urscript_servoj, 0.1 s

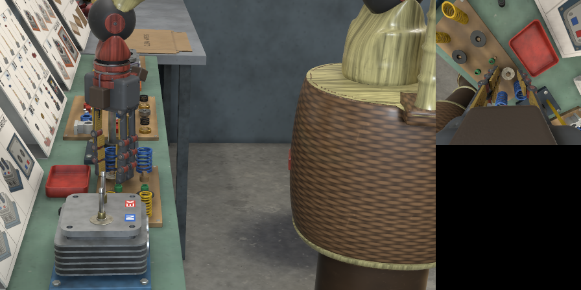R joints -22 25 33 94 0 27 -46, 533 202 37, 0 0 -100, 92 -38 0, 42. Torso joints 251. Camera 225 1397 534, 9 -94 -34, -99 -11 5
servoj([-0.3798, 0.4399, 0.5843, 1.6387, 0.0019, 0.4690, -0.8028])
rq_move(174)
set_torso([0.251])

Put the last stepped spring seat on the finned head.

rq_move(200)
